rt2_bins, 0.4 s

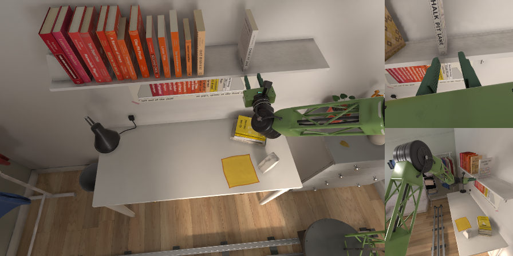R 1003 -297 1438, 44 -89 -6, -88 -45 15, 41. Base. Camera 989 369 2093, 20 -46 -87, -93 -37 -2

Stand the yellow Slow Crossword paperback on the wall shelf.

0 113 118 50 125 173 124 156 128 128 128
